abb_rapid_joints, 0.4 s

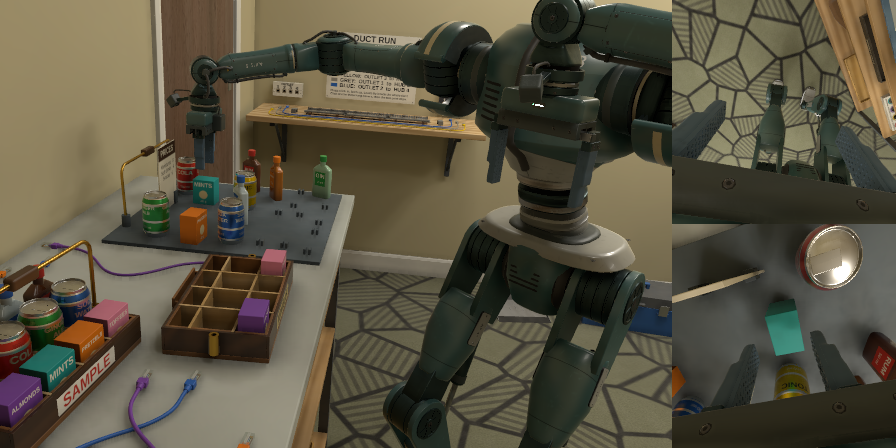R joints 72 90 -83 65 -85 80 25, 333 -683 930, 1 0 -100, -77 -64 -1, 52. L joints 107 46 -84 128 -70 96 -96, 321 145 1092, 0 0 -100, 0 -100 0, 110. Torso joints 416. Base. Camera 1029 528 1304, -64 -68 -35, -75 66 6
T_ROB_R: MoveAbsJ [72.3,89.6,-82.9,64.6,-85.2,80.0,25.0], vmax, fine, tool0;
T_ROB_R: g_MoveTo 52.2;
T_ROB_L: MoveAbsJ [106.8,46.1,-84.4,127.8,-69.8,96.5,-96.5], vmax, fine, tool0;
T_ROB_L: g_MoveTo 110.0;
Set_torso [415.9];
Set_base [0.0,0.0,0.0];

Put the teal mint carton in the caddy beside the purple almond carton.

T_ROB_R: MoveAbsJ [66.7,87.1,-86.4,62.2,-81.6,72.4,24.7], vmax, fine, tool0;
